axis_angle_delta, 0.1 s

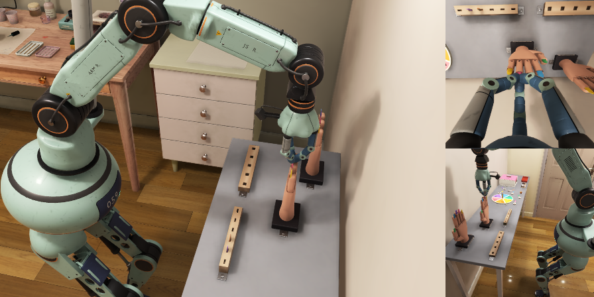R 562 35 238, 1 0 -100, 48 88 0, 0, tips 0 -6 146, 5 3 146, -4 2 146. Base. Camera 589 -789 938, -19 74 -64, 97 25 1

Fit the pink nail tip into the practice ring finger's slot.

position: 0.1 -0.1 -0.7; rotation: 0.05 1.00 0.05 0.2; thumb: 0.0 0.5 -0.2; index: -0.6 -0.4 -0.4; middle: 0.6 -0.3 -0.4
base: 0.0 0.0 0.0
